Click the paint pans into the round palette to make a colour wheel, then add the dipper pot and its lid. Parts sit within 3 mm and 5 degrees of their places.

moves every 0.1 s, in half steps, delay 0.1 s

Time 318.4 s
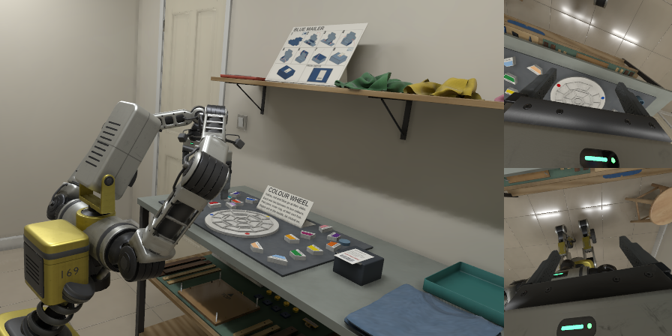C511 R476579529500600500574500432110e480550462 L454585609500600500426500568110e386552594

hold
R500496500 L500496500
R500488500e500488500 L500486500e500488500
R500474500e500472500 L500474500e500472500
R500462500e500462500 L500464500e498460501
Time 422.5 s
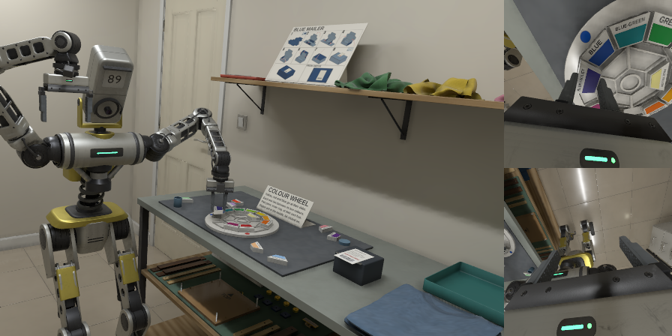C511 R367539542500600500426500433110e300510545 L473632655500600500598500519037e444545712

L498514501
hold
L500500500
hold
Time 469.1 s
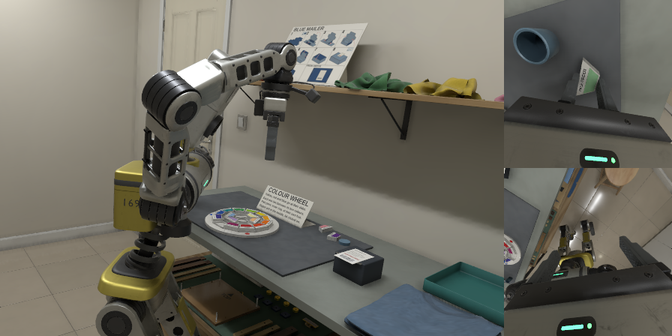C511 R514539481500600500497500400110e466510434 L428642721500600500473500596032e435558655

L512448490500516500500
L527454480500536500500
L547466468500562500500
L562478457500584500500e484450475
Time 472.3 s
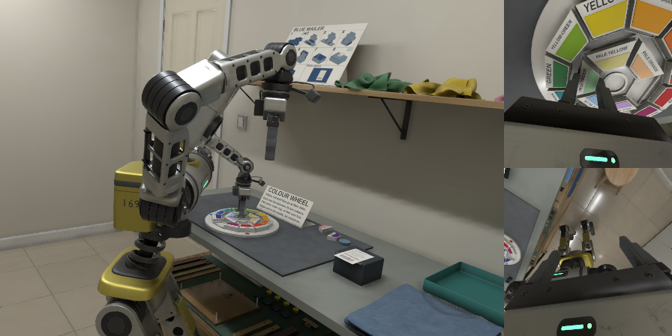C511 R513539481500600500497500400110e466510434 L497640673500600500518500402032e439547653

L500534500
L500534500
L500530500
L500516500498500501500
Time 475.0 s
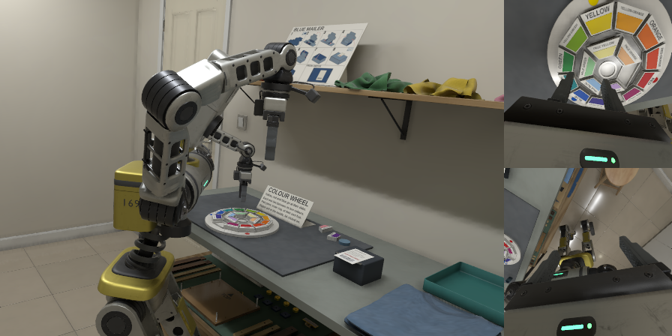C511 R513539481500600500497500400110e466510434 L497615673500600500518500402051e432541648

L546460495502490493500
L581490493502486487500
L605496490505482482500
L619498488506478479500
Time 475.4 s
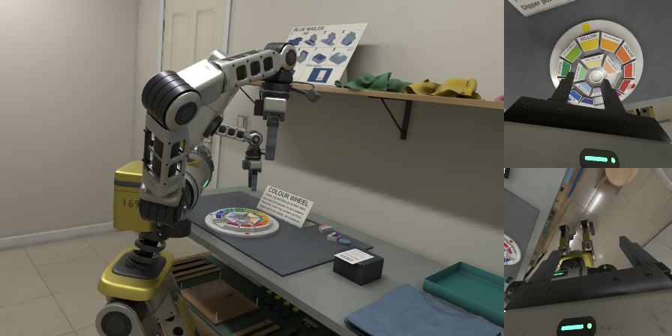C511 R514539481500600500497500400110e466510434 L513610671509600503528500404051e439543651

L623500487506478477500
L625502486508478477500
L623500487510478478500e575572528
L607500488510480483500
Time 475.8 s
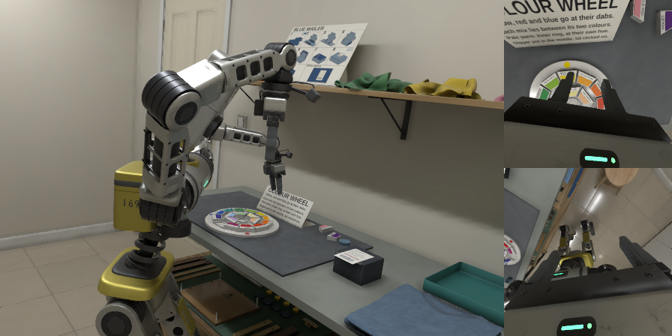C511 R514539481500600500497500400110e466510434 L539609668523597512544500410051e455554658

L589500491508484485500
L582502495508486485500e576634503
L592502494508482485500e599632482
L609498489511480482500e614602463
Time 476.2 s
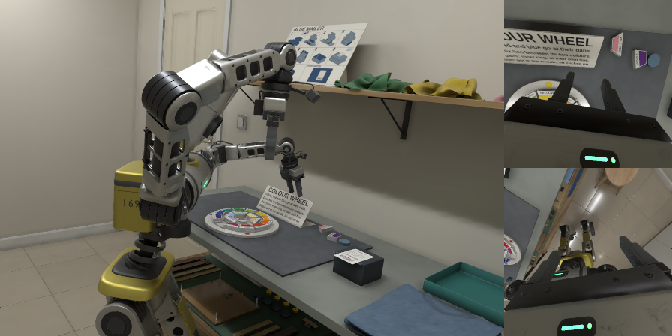C511 R513539481500600500497500400110e466510434 L559610667531593520555499417051e473581658

L614502485514480483500
L613512486514480483500
L595518489513484486500
L566524491510490491500
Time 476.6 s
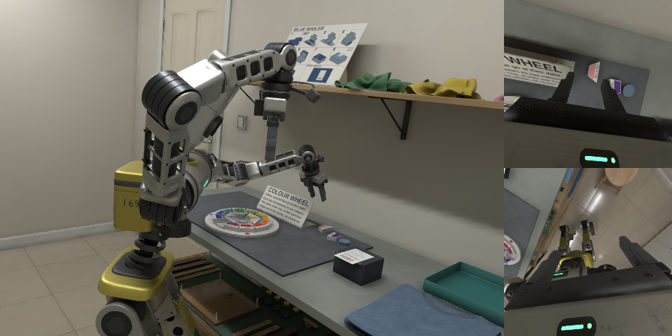C511 R514539481500600500497500400110e466510434 L582612664537587533567500426051e494592647

L537578498507496494500
L513650500
L501638502
L498562501
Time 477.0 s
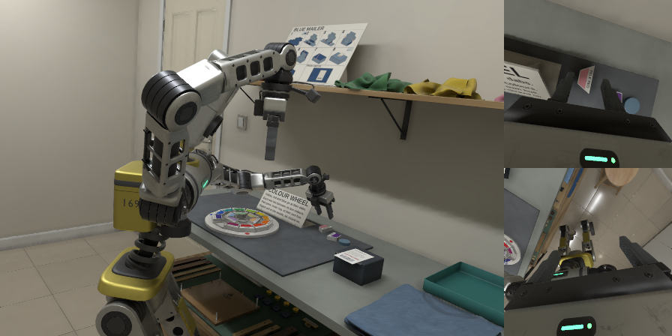C511 R514539481500600500497500400110e466510434 L586636664538585536568500427051e494600644

hold
hold
L506508507505500494500
L509514510509502489500
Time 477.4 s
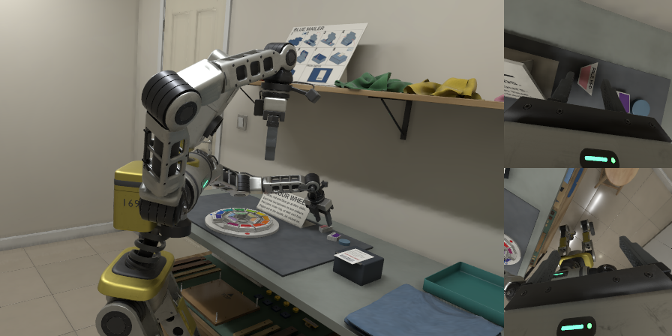C511 R514539481500600500497500400110e466510434 L587637664540584537568500427051e493600645

L506520507508502491500
L503520503
L500520500
L500516500
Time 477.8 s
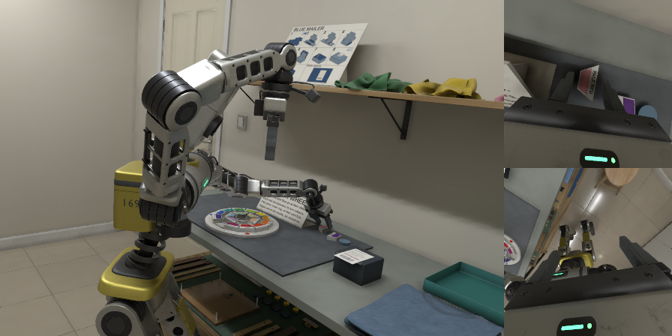C511 R514539481500600500497500400110e466510434 L588642665544581540568500426051e492602645

L500510500
hold
hold
L500500500500500500460
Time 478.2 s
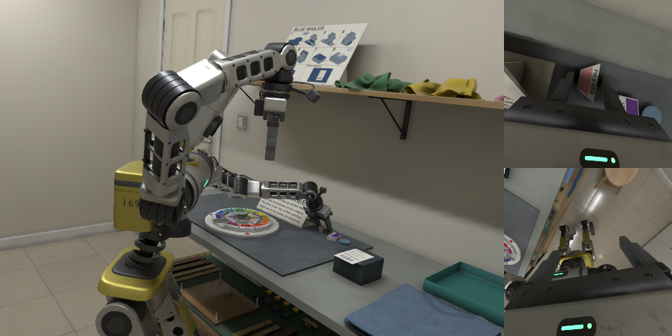C511 R514539481500600500497500400110e466510434 L588643665544581540568500426051e492602644

L500500500500500500460
L500498500500500500461
hold
hold
L500500500
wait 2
L500478500
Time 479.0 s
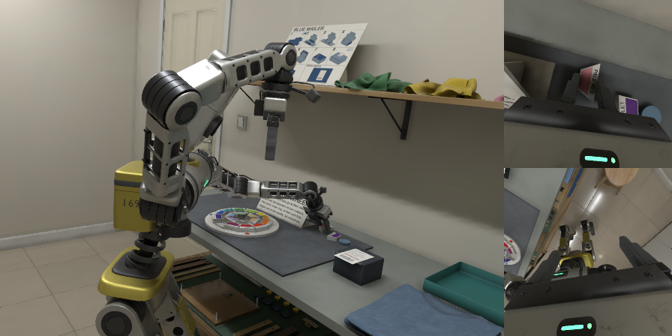C511 R514539481500600500497500400110e466510434 L588643665544581540568500426032e492602644

L496454499
L480446495500504500500
L456454492500508500500
L423466487500514500500
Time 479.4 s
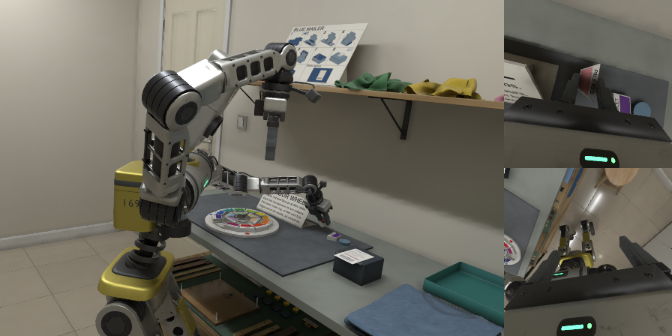C511 R514539481500600500497500400110e466510434 L585634664545581539566500425032e487598649

L401478483500518500500
L403488481500518500500
L415496479499518502500
L420500477499516502500e441338513
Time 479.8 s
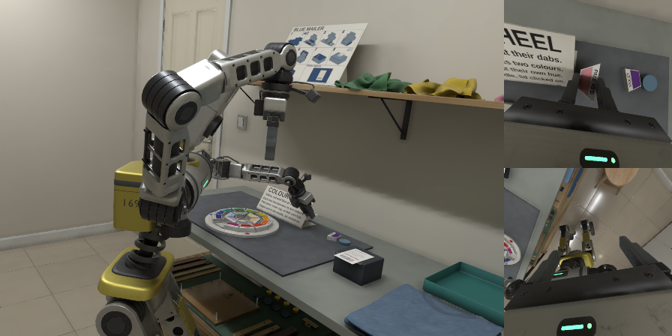C511 R513539481500600500497500400110e466510434 L565629661550580534556500417032e466576659

L410502476498518501500e447334490
L396502478498520501500e441356476
L386500479498520501500e434384465
L381502478498520501500
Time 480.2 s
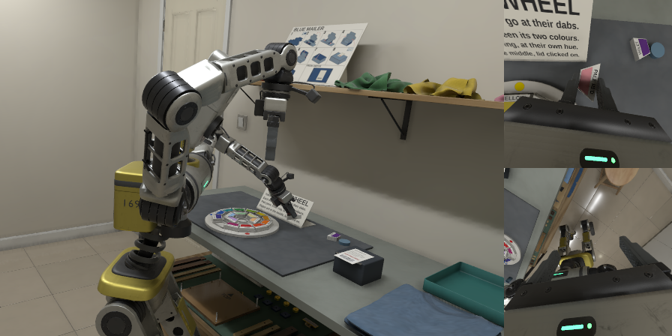C511 R514539481500600500497500400110e466510434 L545630656553580526544500410032e454545655

L380502475499522502500
L382500474501522502500
L385502477500522500500
L391504478500522500500e404484449
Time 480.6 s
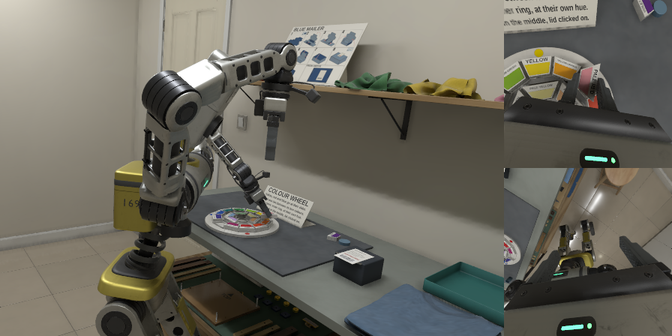C511 R514539481500600500497500400110e466510434 L519630650557581518530500405032e435534645

L415506481500516500500e423494458
L442508488500512500500e452498470
L469516494e474510489
L489520499e485526506
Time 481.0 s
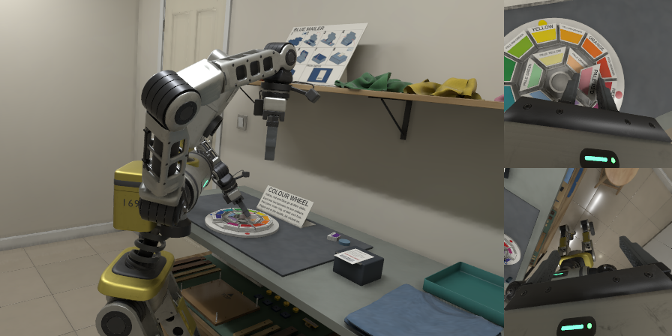C511 R514539481500600500497500400110e466510434 L502631647558580511519500402032e422534638

L500516500e493522510
Le499510504
hold
hold
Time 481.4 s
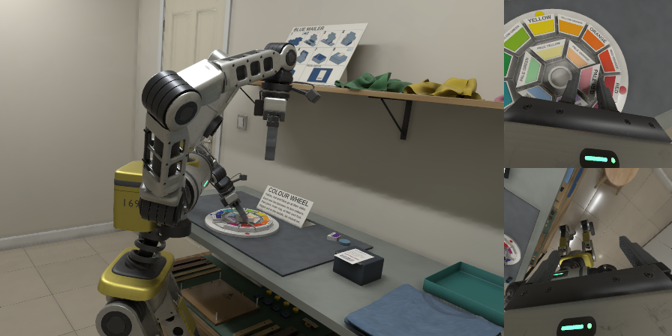C511 R514539481500600500497500400110e466510434 L502634647558581511519500402032e421537640

hold
hold
L499512502
L499522502e489530512
L498522501e489532512
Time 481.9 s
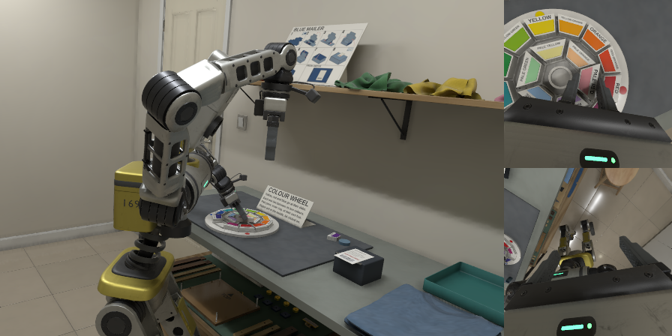C511 R514539481500600500497500400110e466510434 L502635647558580511519500402032e420540641

L499518498e492526509
L502518499e495526510
L504520501e497526511
L504520501e499526511
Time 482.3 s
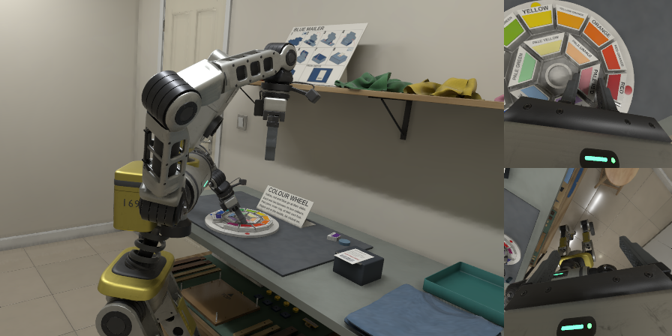C511 R513539481500600500497500400110e466510434 L502639647559580511519500402032e418545643

L507526502499500502500e497534511
L507526502e497532511
L507524502
L502512501
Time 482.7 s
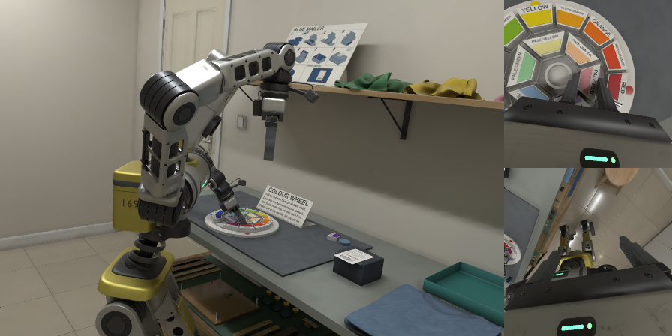C511 R513539480500600500497500400110e466510434 L502639647559580511519500402032e417547643

L500498500
L500496500
hold
L500494500
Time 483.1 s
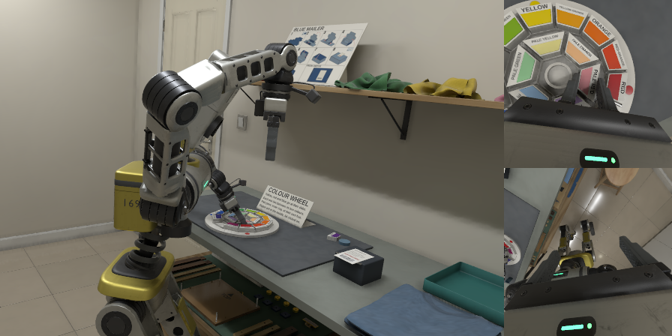C511 R514539481500600500497500400110e466510434 L502639647558580511519500402032e417546642

hold
L500496500500500500510
L500496500500500500509
hold
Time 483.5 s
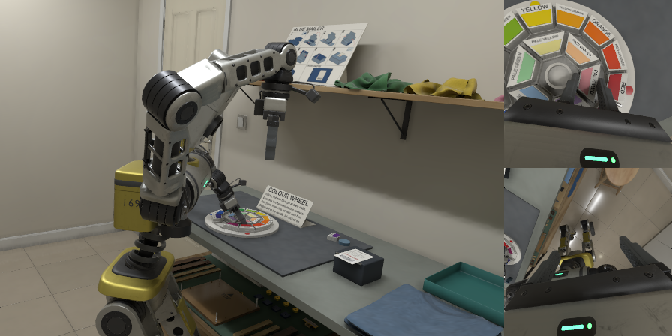C511 R513539481500600500497500400110e466510434 L502639647559580511519500402042e417546642

hold
hold
hold
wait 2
L498478501
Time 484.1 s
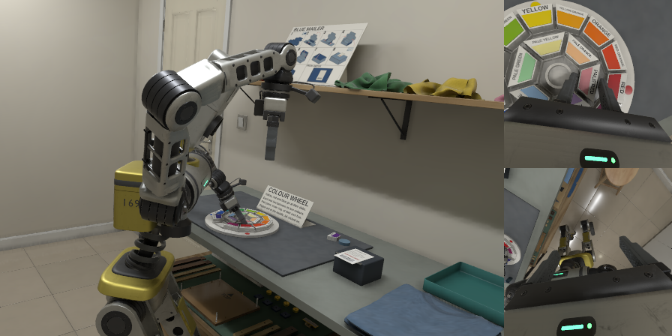C511 R514539481500600500497500400110e466510434 L502639647558581511519500402041e417545642

L502460501501502502538
L520466498499506504500
L545484497498510507500
L565496500498516509500e590472530
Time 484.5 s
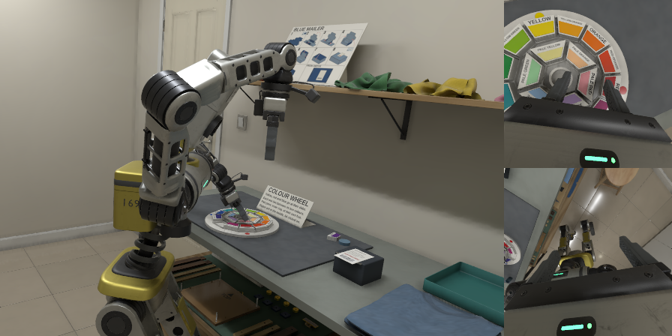C511 R513539481500600500497500400110e466510434 L505633647557582509516500401079e427534642

L577498500499518511500e606474527
L583498499499520511500e611474517
L580498497501518510500e585500519
L578498496501518510500e542538531
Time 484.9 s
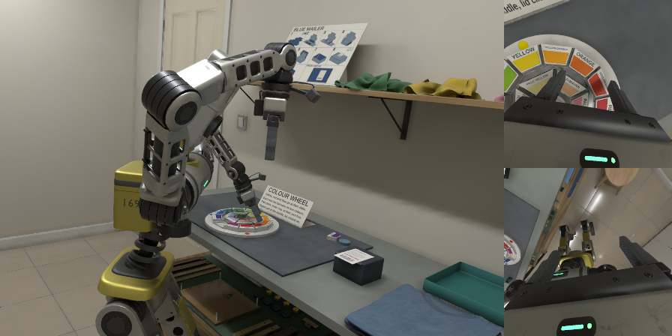C511 R514539481500600500497500400110e466510434 L521632647550586501502500400079e448531647

L576498497499520511500
L591500496500522513500
L608500498502526514500
L595500497504524513500
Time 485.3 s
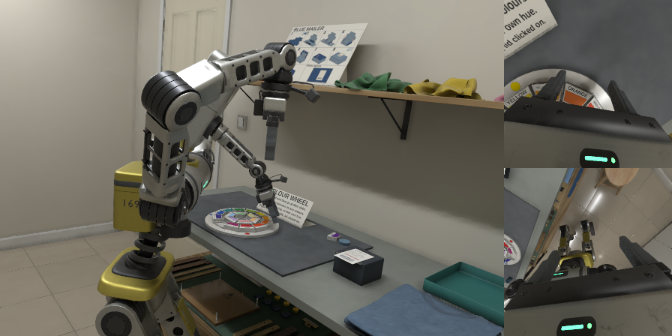C511 R513539481500600500497500400110e466510434 L541632646541591494486500401079e458549656

L570500498503518510500
L556498500504514507500
L555498503504512507500e546666493
L561500503502512508500e575648470
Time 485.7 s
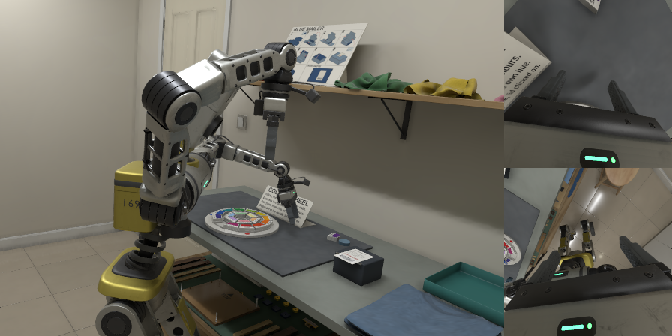C511 R513539481500600500497500400110e466510434 L556632646533594491473500404079e468581659

L576500497503516510500e604610451
L583502492505520511500
L588504493507522510500
L588510495507522510500
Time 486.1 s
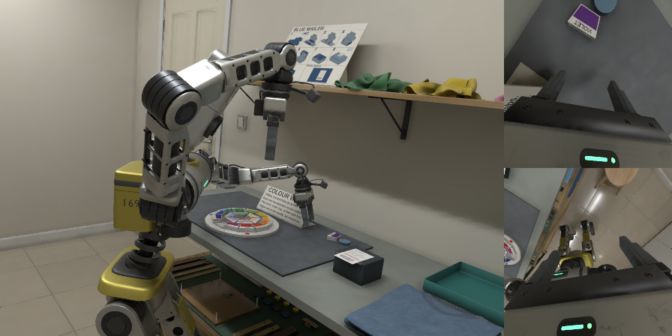C511 R514539481500600500497500400110e466510434 L572632645525596489460499408079e492597647

L587516498507520510500
L572522498507516508500
L552524499506512507500
L528516502505506503500
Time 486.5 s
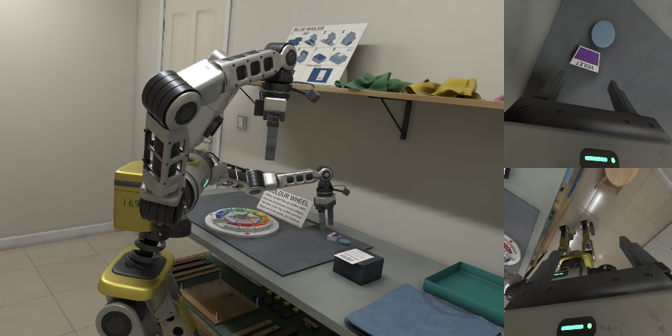C511 R514539481500600500497500400110e466510434 L589637644515598489448498415079e512591633

L509504504504502499500
L501500504
hold
L501502502
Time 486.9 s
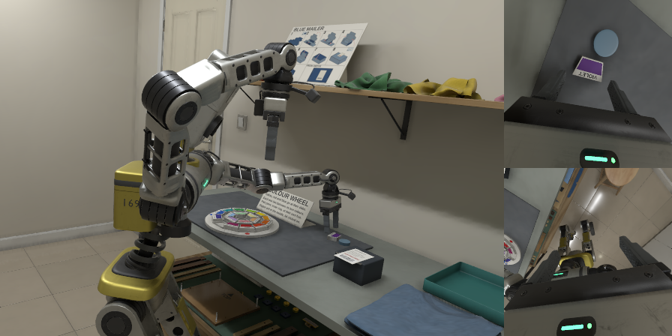C511 R513539481500600500497500400110e466510434 L591638645514599491446500416079e514591631

L500510500500506500500
L498518501500512500500
L498524501500510500500
L500526500
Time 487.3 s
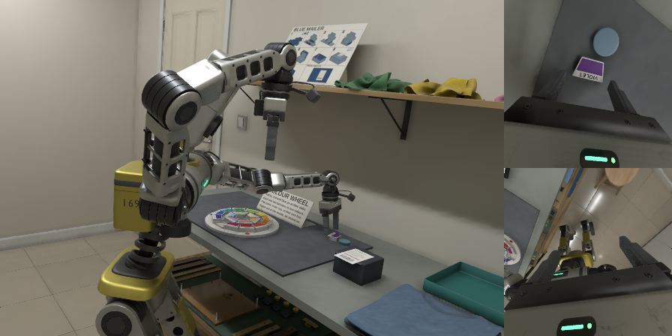C511 R514539481500600500497500400110e466510434 L591640645514599490442500419079e514591631

L500522500
L500516500
L500510500
hold
